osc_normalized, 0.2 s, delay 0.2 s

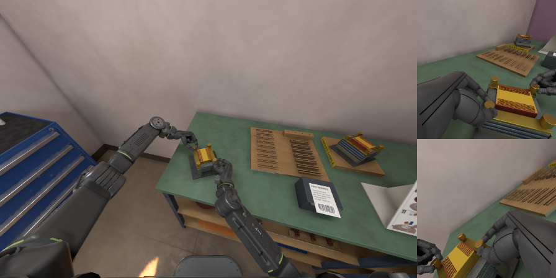R 497 -34 941, 76 59 -27, 62 -79 0, 2, tips 12 29 103, 13 51 105, 6 38 53, -9 36 47, -18 35 42. L 577 70 943, -50 -51 -71, -71 70 0, 4, tips 14 -28 104, 13 -50 105, 6 -38 52, -9 -36 47, -18 -35 43. Base. Head 0 46. Camera 134 0 1462, 70 0 -72, 0 -100 0

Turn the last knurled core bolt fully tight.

[0.000, 0.000, 0.000, 0.000, 0.000, 0.000, 1.00, 0.000, -0.009, 0.008, -0.002, 0.018, 0.015, 0.000, 0.000, 0.000, 0.000, 0.000, 0.000, 0.000, 0.000, 0.000, 0.000, 0.000, 0.000, 0.000, 0.000, 0.000, 1.00, 0.000, 0.000, 0.000, 0.000, 0.000, 0.000, 0.000, 0.000, 0.000, 0.000, 0.000, 0.000, 0.000, 0.000, 0.000, 0.000, 0.000, 0.000, 0.000, 0.000]
